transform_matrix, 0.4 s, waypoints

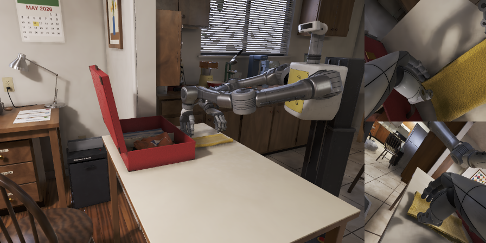R 508 -56 47, -17 42 -89, -35 82 46, 36, tips 14 25 134, 25 77 135, 6 77 135, -11 77 131. L 690 22 46, -20 48 -85, -34 79 52, 30, tips 15 -27 134, 25 -74 135, 6 -74 135, -12 -74 132. Base. Camera 749 1310 522, -1 -95 -30, -100 0 3
right matrix: -0.922 -0.346 -0.171 0.508 -0.386 0.819 0.424 -0.056 -0.007 0.458 -0.889 0.047; gripper: 0.036; thumb: 0.014 0.025 0.134; index: 0.025 0.077 0.135; middle: 0.006 0.077 0.135; ring: -0.011 0.077 0.131
left matrix: -0.921 -0.335 -0.199 0.690 -0.390 0.785 0.481 0.022 -0.005 0.520 -0.854 0.046; gripper: 0.030; thumb: 0.015 -0.027 0.134; index: 0.025 -0.074 0.135; middle: 0.006 -0.074 0.135; ring: -0.012 -0.074 0.132
base: 0.000 0.000 0.000

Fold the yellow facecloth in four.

right matrix: -0.943 -0.298 -0.146 0.512 -0.331 0.872 0.360 -0.065 0.020 0.388 -0.921 0.082; thumb: 0.014 0.024 0.134
left matrix: -0.921 -0.348 -0.173 0.693 -0.389 0.823 0.414 0.015 -0.002 0.449 -0.894 0.087; middle: 0.006 -0.075 0.135
